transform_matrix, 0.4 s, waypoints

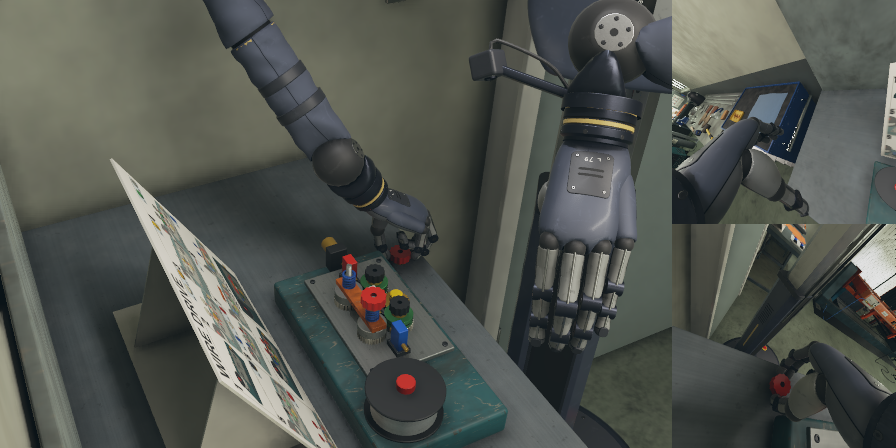R 90 -281 901, 1 0 -100, -43 90 0, 30, tips 15 25 124, 24 69 125, 6 70 125, -10 40 66, -22 39 59. L 503 -78 1239, 0 0 -100, -100 0 0, 96, tips 15 12 123, 21 -106 124, 4 -106 125, -13 -107 122, -28 -104 102. Camera 1074 -126 1739, -76 -20 -62, -26 97 0
right matrix: -0.901 -0.434 0.005 0.090 -0.434 0.901 -0.002 -0.281 -0.004 -0.004 -1.000 0.901; gripper: 0.030; thumb: 0.015 0.025 0.124; index: 0.024 0.069 0.125; middle: 0.006 0.070 0.125; ring: -0.010 0.040 0.066; little: -0.022 0.039 0.059
left matrix: 0.000 -1.000 0.000 0.503 -1.000 0.000 0.000 -0.078 0.000 0.000 -1.000 1.239; gripper: 0.096; thumb: 0.015 0.012 0.123; index: 0.021 -0.106 0.124; middle: 0.004 -0.106 0.125; ring: -0.013 -0.107 0.122; little: -0.028 -0.104 0.102

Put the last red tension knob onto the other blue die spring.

right matrix: -0.901 -0.434 0.006 0.090 -0.434 0.901 -0.002 -0.281 -0.004 -0.004 -1.000 0.901; gripper: 0.012; thumb: 0.016 0.039 0.121; index: 0.023 0.063 0.123; middle: 0.006 0.065 0.123; ring: -0.010 0.040 0.063; little: -0.021 0.039 0.056
